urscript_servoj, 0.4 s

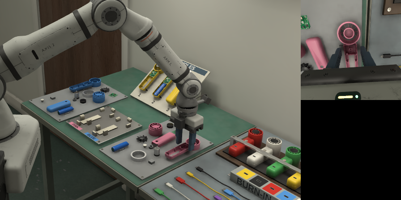R joints 74 57 83 0 39 -27, 236 -597 32, 1 0 -100, -73 -68 0, 47. Torso joints 550. Base. Camera -1230 -452 942, 89 -1 -45, 0 -100 2
servoj([1.2850, 1.0028, 1.4521, 0.0073, 0.6823, -0.4712])
rq_move(147)
set_torso([0.550])
set_base([0.000, 0.000, 0.0000])

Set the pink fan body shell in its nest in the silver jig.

servoj([1.2850, 1.0268, 1.4444, 0.0075, 0.6664, -0.4713])
set_base([0.000, 0.000, 0.0001])
